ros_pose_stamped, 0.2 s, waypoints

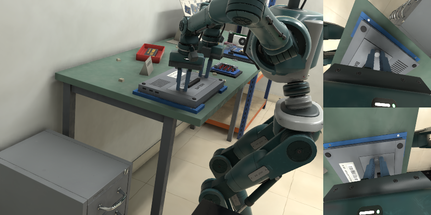R 294 56 55, 1 1 -100, -100 9 -1, 15. L 333 261 56, 0 -1 -100, 98 21 0, 15. Base. Camera 115 1403 461, 22 -89 -39, -95 -29 12
right_pose: {position: {x: 0.2937, y: 0.0560, z: 0.0546}, orientation: {x: -0.675, y: 0.738, z: 0.000, w: 0.005}}
right_gripper: {position: 0.0149}
left_pose: {position: {x: 0.3327, y: 0.2606, z: 0.0557}, orientation: {x: 0.630, y: 0.777, z: -0.004, w: 0.002}}
left_gripper: {position: 0.0152}
base: {forward: 0.0000, left: 0.0000, turn_left: 0.000}

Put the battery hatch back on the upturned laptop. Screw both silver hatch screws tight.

right_pose: {position: {x: 0.2939, y: 0.0560, z: 0.0545}, orientation: {x: -0.669, y: 0.744, z: 0.000, w: 0.005}}
right_gripper: {position: 0.0085}
left_pose: {position: {x: 0.3328, y: 0.2605, z: 0.0559}, orientation: {x: 0.637, y: 0.771, z: -0.004, w: 0.002}}
left_gripper: {position: 0.0091}
base: {forward: 0.0000, left: 0.0002, turn_left: 0.000}
